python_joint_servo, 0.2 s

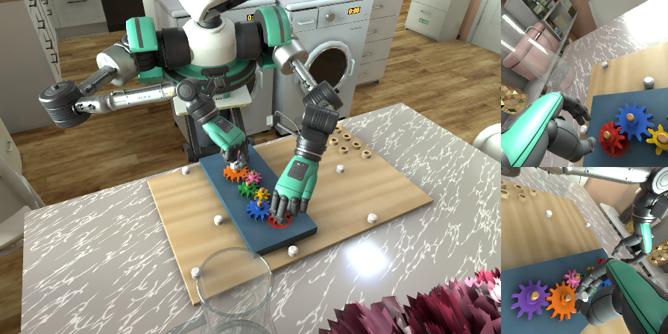R joints 96 47 -75 123 69 -67 32, 481 -22 869, 0 1 -100, 70 71 1, 10, tips 15 34 123, 23 57 125, 4 61 125, -10 43 56, -22 42 51. L joints 80 16 -39 71 56 -80 -12, 682 50 865, 0 0 -100, -69 72 0, 27, tips 15 -26 124, 24 -68 125, 7 -68 125, -10 -40 64, -21 -39 57. Torso joints 135. Base. Camera 1172 -166 1447, -74 20 -65, 27 96 0
right.servo_j([1.668, 0.818, -1.307, 2.150, 1.210, -1.173, 0.560])
right.gripper.move(0.010)
right.move_thumb(0.015, 0.034, 0.123)
right.move_index(0.023, 0.057, 0.125)
right.move_middle(0.004, 0.061, 0.125)
right.move_ring(-0.010, 0.043, 0.056)
right.move_little(-0.022, 0.042, 0.051)
left.servo_j([1.391, 0.275, -0.686, 1.237, 0.972, -1.401, -0.214])
left.gripper.move(0.027)
left.move_thumb(0.015, -0.026, 0.124)
left.move_index(0.024, -0.068, 0.125)
left.move_middle(0.007, -0.068, 0.125)
left.move_ring(-0.010, -0.040, 0.064)
left.move_little(-0.021, -0.039, 0.057)
torso.move(0.135)
base.move(0.000, 0.000, 0.000)

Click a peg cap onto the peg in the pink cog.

right.servo_j([1.678, 0.676, -1.334, 2.061, 1.110, -1.207, 0.683])
right.gripper.move(0.000)
right.move_thumb(0.019, 0.063, 0.110)
right.move_index(0.021, 0.042, 0.119)
right.move_middle(0.005, 0.043, 0.116)
right.move_ring(-0.010, 0.043, 0.055)
right.move_little(-0.021, 0.041, 0.051)
left.servo_j([1.485, 0.180, -0.679, 0.918, 1.054, -1.345, -0.506])
left.gripper.move(0.028)
left.move_middle(0.006, -0.068, 0.125)
left.move_ring(-0.010, -0.040, 0.065)
left.move_little(-0.021, -0.039, 0.058)
